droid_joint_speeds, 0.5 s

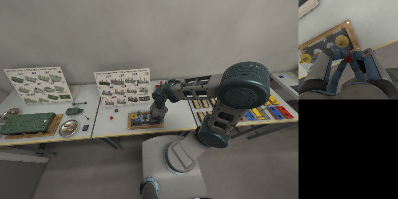R joints 62 -114 6 131 0 43 -148, 311 80 115, 0 0 -100, -93 -36 0, 19, tips 0 -19 157, 19 0 157, 0 19 157, -19 0 157. Torso joints 573. Base. Camera 12 158 755, 58 -4 -82, -7 -100 0

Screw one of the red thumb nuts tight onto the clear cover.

[0.00, 0.00, 0.02, 0.01, 0.00, -0.03, 0.00, 0.97, 0.000, 0.000, 0.000, 0.000, 0.000, 0.000, 0.000, 0.000, 0.000, 0.000, 0.000, 0.000, 0.000, 0.000, 0.000, 0.000]
